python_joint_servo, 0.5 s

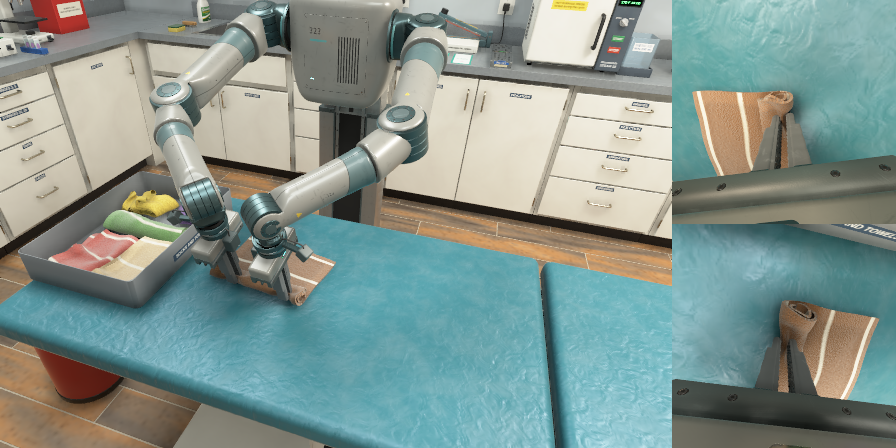R joints 73 11 -90 57 89 -87 -42, 659 -67 23, -26 2 -96, -96 4 26, 11. L joints 76 9 -98 52 95 -84 -50, 672 72 23, -26 1 -97, 96 -5 -26, 9. Torso joints 697. Base. Camera 1352 409 724, -79 -25 -56, -32 95 3
right.servo_j([1.266, 0.192, -1.576, 0.989, 1.554, -1.525, -0.734])
right.gripper.move(0.011)
left.servo_j([1.327, 0.157, -1.716, 0.913, 1.664, -1.473, -0.869])
left.gripper.move(0.009)
torso.move(0.697)
base.move(0.000, 0.000, 0.000)

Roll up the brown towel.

right.servo_j([1.260, 0.194, -1.577, 0.991, 1.549, -1.517, -0.729])
right.gripper.move(0.007)
left.servo_j([1.323, 0.156, -1.716, 0.907, 1.662, -1.471, -0.874])
left.gripper.move(0.006)
